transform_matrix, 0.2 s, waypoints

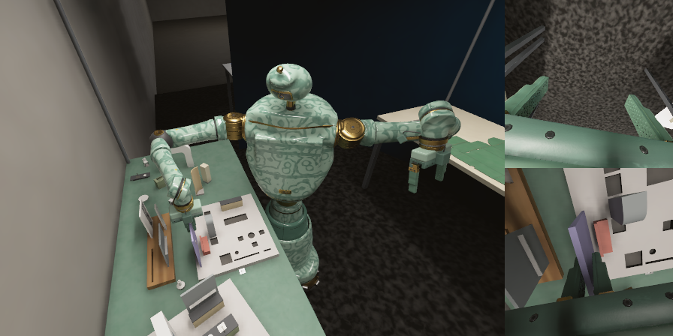R 460 -328 152, 0 0 -100, -50 86 0, 11. L 313 453 367, 20 16 -97, -60 80 0, 110. Base. Camera 995 62 908, -76 -19 -62, -21 98 -5
right matrix: -0.863 -0.505 -0.003 0.460 -0.505 0.863 -0.001 -0.328 0.003 0.000 -1.000 0.152; gripper: 0.011
left matrix: -0.774 -0.600 0.202 0.313 -0.579 0.800 0.157 0.453 -0.256 0.005 -0.967 0.367; gripper: 0.110
base: 0.000 0.000 0.000

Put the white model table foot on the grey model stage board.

stay
